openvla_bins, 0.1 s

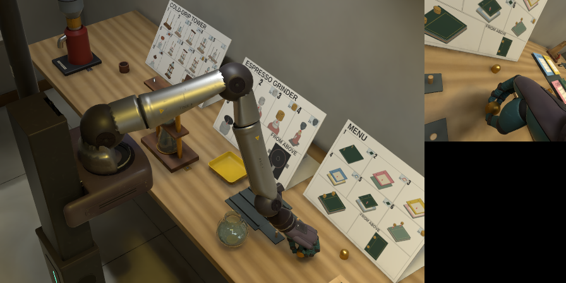R 266 325 1672, -1 76 65, 99 9 -10, 18, tips 15 28 124, 24 61 125, 6 62 125, -10 40 59, -21 41 54. Base. Camera 1377, 0 -76 -65

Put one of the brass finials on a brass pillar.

120 112 132 128 120 121 10 128 128 128 128 128 128 128 128 128 128 128 127 128 128 127 128 128 128
